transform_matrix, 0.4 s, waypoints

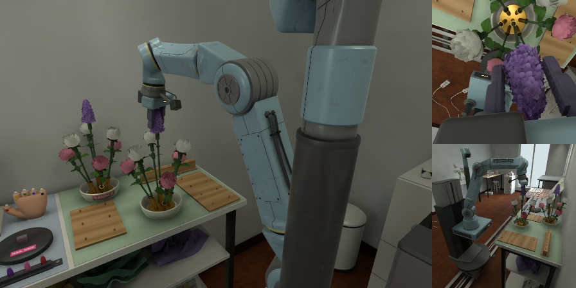R 549 101 318, 13 8 -99, 49 -87 0, 41. Base. Camera -179 392 534, 76 -55 -35, -59 -81 0
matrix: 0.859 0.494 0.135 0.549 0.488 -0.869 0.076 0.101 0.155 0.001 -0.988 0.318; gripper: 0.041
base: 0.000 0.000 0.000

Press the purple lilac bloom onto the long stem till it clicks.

matrix: 0.860 0.493 0.128 0.549 0.487 -0.870 0.077 0.101 0.149 -0.004 -0.989 0.324; gripper: 0.032
